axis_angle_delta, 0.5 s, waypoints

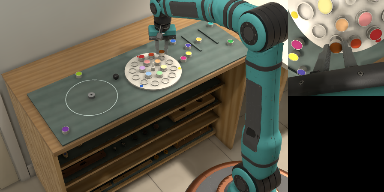R 684 106 61, 0 0 -100, 31 95 0, 25. Camera -590 687 1123, 68 -26 -69, -38 -93 -2

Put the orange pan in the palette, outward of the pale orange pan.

position: 0.0 0.0 -2.1; rotation: -0.43 -0.89 -0.15 0.3; gripper: 1.6
